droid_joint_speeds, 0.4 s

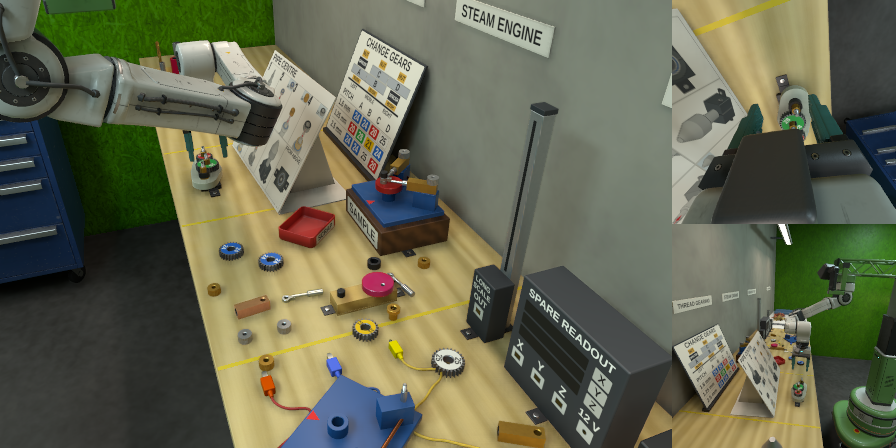R joints -16 65 -80 81 -116 95 7, 601 455 114, 0 0 -100, -100 8 0, 67. Torso joints 527. Base. Camera 477 -788 683, 29 79 -54, 94 -34 0

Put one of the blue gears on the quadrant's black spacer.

[0.67, -0.08, -0.30, 0.74, -0.01, 0.05, -0.53, 0.29, 0.005, 0.000, 0.000, 0.000]
